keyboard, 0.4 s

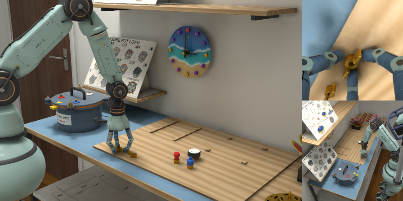R -134 634 1402, 1 100 0, 67 -1 74, 32, tips 0 -24 146, 21 12 146, -21 12 146. Base. Camera 658, 0 29 96, 100 0 0

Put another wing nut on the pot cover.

> f1 x12 thumb 0 4 0 index -4 -2 0 middle 2 -1 0
